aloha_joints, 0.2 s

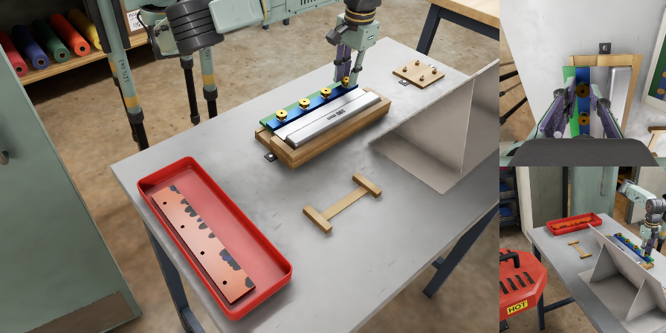R joints 11 119 -81 92 -61 96 167, 599 329 74, 0 1 -100, 99 14 0, 24. Torso joints 566. Base. Camera 1213 -238 603, -62 30 -73, 45 89 -1
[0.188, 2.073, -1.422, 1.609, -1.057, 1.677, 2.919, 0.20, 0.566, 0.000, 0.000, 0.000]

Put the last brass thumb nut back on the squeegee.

[0.189, 2.072, -1.423, 1.610, -1.058, 1.676, 2.918, 0.32, 0.566, 0.000, 0.000, 0.000]
